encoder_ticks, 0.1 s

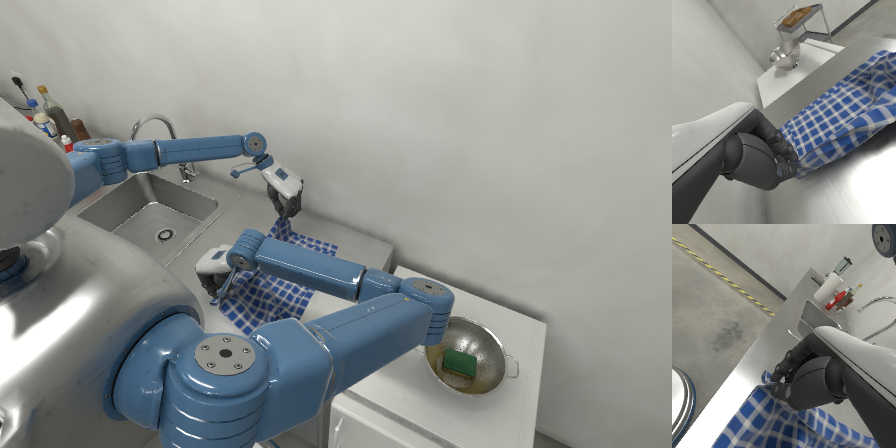R joints 60 27 -95 121 53 -51 8, 419 125 186, 0 1 -100, 0 100 1, 0, tips 26 57 177, 36 77 179, 8 66 176, -15 60 80, -31 60 72. L joints 65 33 -79 69 107 -60 -67, 798 134 182, 0 -1 -100, -1 100 -1, 0, tips 22 -51 178, 36 -69 178, 12 -71 179, -14 -61 79, -31 -59 72. Torso joints 637. Camera -10 -437 1149, 63 29 -72, 45 -89 3
2734,2354,965,3422,2645,1469,2133,0,26,57,177,36,77,179,8,66,176,-15,60,80,-31,60,72,2791,2421,1146,2827,3260,1361,1289,0,22,-51,178,36,-69,178,12,-71,179,-14,-61,79,-31,-59,72,637

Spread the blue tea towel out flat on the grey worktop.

2739,2359,968,3430,2652,1465,2134,0,25,91,162,30,57,171,7,55,169,-15,60,80,-31,59,72,2796,2421,1147,2834,3257,1359,1299,0,25,-90,162,28,-54,171,7,-55,169,-14,-62,79,-30,-59,72,637
